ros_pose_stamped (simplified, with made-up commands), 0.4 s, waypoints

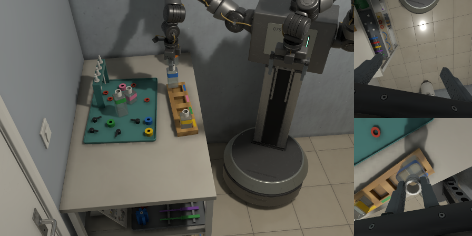R 272 -526 178, 1 -1 -100, -99 -13 -1, 28. L 457 23 399, 0 0 -100, 0 100 0, 110. Base. Camera 1636 48 1289, -65 -27 -71, -35 94 -4
right_pose: {position: {x: 0.2722, y: -0.5257, z: 0.1785}, orientation: {x: 0.752, y: -0.659, z: 0.005, w: 0.001}}
right_gripper: {position: 0.0279}
left_pose: {position: {x: 0.4566, y: 0.0229, z: 0.3991}, orientation: {x: 0.000, y: -1.000, z: 0.000, w: 0.000}}
left_gripper: {position: 0.1100}
base: {forward: 0.0000, left: 0.0000, turn_left: 0.000}

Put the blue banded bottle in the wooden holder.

right_pose: {position: {x: 0.2643, y: -0.5058, z: 0.1639}, orientation: {x: 0.758, y: -0.652, z: 0.001, w: 0.000}}
right_gripper: {position: 0.0241}
left_pose: {position: {x: 0.4569, y: 0.0228, z: 0.3989}, orientation: {x: 0.000, y: -1.000, z: 0.000, w: 0.000}}
